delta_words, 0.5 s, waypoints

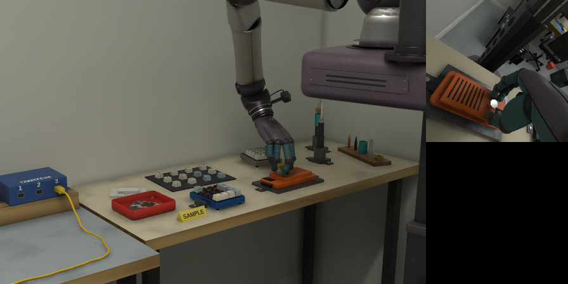R 175 444 1544, 1 100 0, 54 -1 -84, 26, tips 15 26 124, 24 67 125, 6 67 125, -10 40 66, -21 39 60. Base. Camera 1311, 0 24 97, 100 0 0

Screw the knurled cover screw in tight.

R right 1 away 1 close 1t500500500i500500500m500500500r500500500l500500500 B500500500
